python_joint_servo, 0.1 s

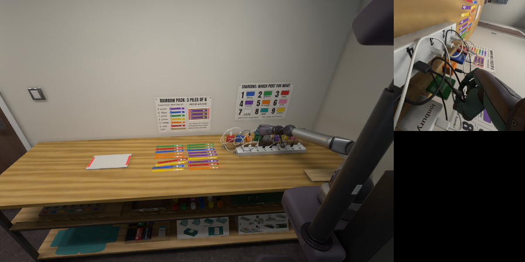R joints 45 98 82 78 120 -16 67, 763 76 122, 89 6 -44, -8 100 -3, 2, tips 18 34 107, 18 58 109, 7 45 63, -10 43 56, -22 42 51. Torso joints 721. Base. Camera -380 531 823, 85 0 -52, 0 -100 0
arm.servo_j([0.778, 1.706, 1.432, 1.360, 2.095, -0.273, 1.162])
arm.gripper.move(0.002)
arm.move_thumb(0.018, 0.034, 0.107)
arm.move_index(0.018, 0.058, 0.109)
arm.move_middle(0.007, 0.045, 0.063)
arm.move_ring(-0.010, 0.043, 0.056)
arm.move_little(-0.022, 0.042, 0.051)
torso.move(0.721)
base.move(0.000, 0.000, 0.000)

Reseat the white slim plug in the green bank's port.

arm.servo_j([0.775, 1.690, 1.416, 1.364, 2.084, -0.261, 1.174])
arm.gripper.move(0.000)
arm.move_thumb(0.020, 0.054, 0.094)
arm.move_index(0.022, 0.040, 0.096)
arm.move_ring(-0.010, 0.044, 0.055)
